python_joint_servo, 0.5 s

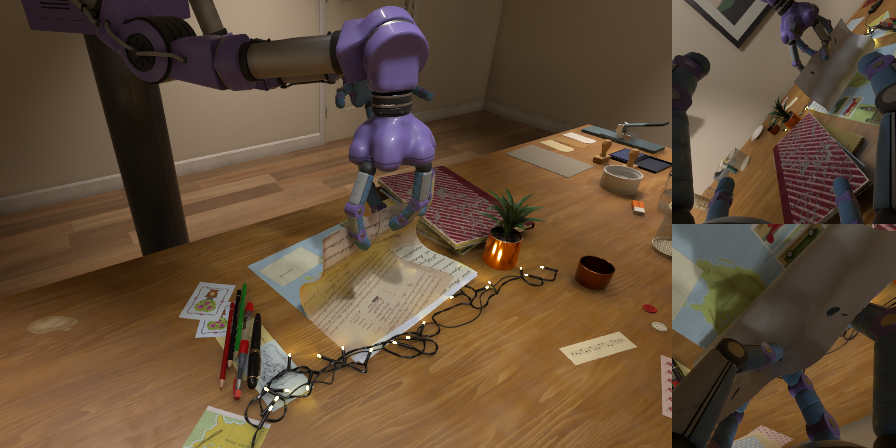R joints 53 6 46 38 -114 60, 782 -345 138, 11 -5 -99, 88 -46 12, 0, tips 0 -16 179, 73 0 179, 0 3 173, -72 0 179. L joints 10 5 90 103 -70 32, 677 65 223, 53 -85 -7, -85 -53 -2, 195, tips 0 110 179, 110 0 179, 0 -110 179, -110 0 179. Camera 864 -955 505, -24 82 -52, 96 29 2
right.servo_j([0.926, 0.108, 0.806, 0.672, -1.982, 1.055])
right.gripper.move(0.000)
right.move_thumb(0.000, -0.016, 0.179)
right.move_index(0.073, 0.000, 0.179)
right.move_middle(0.000, 0.003, 0.173)
right.move_ring(-0.072, 0.000, 0.179)
left.servo_j([0.178, 0.080, 1.563, 1.801, -1.219, 0.559])
left.gripper.move(0.195)
left.move_thumb(0.000, 0.110, 0.179)
left.move_index(0.110, 0.000, 0.179)
left.move_middle(0.000, -0.110, 0.179)
left.move_ring(-0.110, 0.000, 0.179)

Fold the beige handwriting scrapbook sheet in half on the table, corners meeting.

right.servo_j([0.922, 0.108, 0.812, 0.670, -1.980, 1.054])
right.gripper.move(0.023)
right.move_thumb(0.000, -0.028, 0.178)
right.move_index(0.080, 0.000, 0.179)
right.move_middle(0.000, 0.015, 0.179)
right.move_ring(-0.079, 0.000, 0.179)
